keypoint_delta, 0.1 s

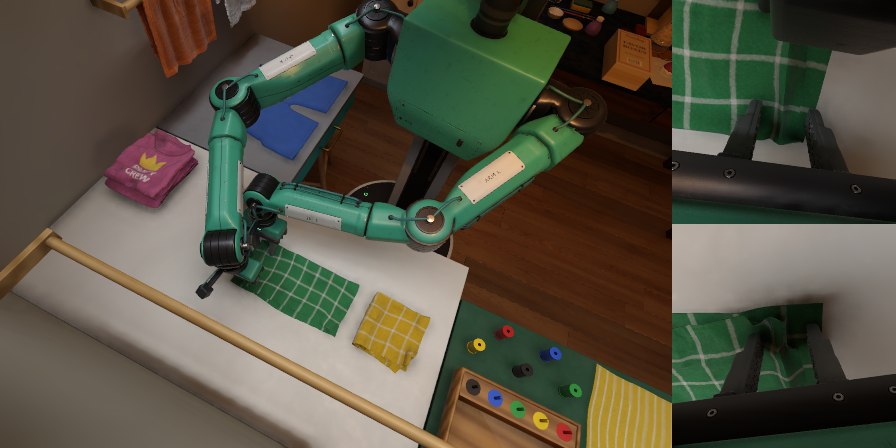R -155 868 323, 9 99 8, -91 5 41, 40. L -119 868 407, -5 98 -19, -91 4 42, 40. Base. Camera 1664, 8 87 49, 100 -9 0

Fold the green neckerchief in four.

R500504500 L500504499500500501500500501 B500500500
